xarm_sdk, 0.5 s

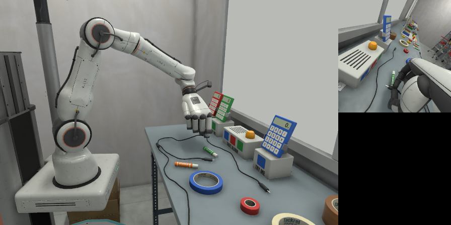R 566 125 49, 12 2 -99, 16 -99 0, 0, tips 24 53 153, 26 78 156, 9 64 89, -14 60 80, -31 60 72. Base. Camera 381 -712 401, 4 96 -27, 100 -4 0
arm.set_servo_cartesian([566.3, 125.4, 49.2, 179.8, -6.8, 9.4])
arm.set_gripper_position(0)
arm.move_thumb(24.5, 53.5, 153.3)
arm.move_index(26.4, 77.6, 155.7)
arm.move_middle(9.3, 63.7, 89.4)
arm.move_ring(-14.1, 60.1, 79.6)
arm.move_little(-31.4, 59.7, 72.0)
base.move(0.0, 0.0, 0.0)

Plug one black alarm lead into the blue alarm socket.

arm.set_servo_cartesian([619.9, 132.2, 36.4, 180.1, -7.2, 7.5])
arm.set_gripper_position(2)
arm.move_thumb(27.8, 75.8, 140.7)
arm.move_index(30.7, 56.3, 141.8)
arm.move_middle(9.3, 63.1, 89.7)
arm.move_ring(-14.3, 60.4, 79.4)
arm.move_little(-30.8, 59.7, 71.9)
base.move(-0.1, -0.1, 0.0)
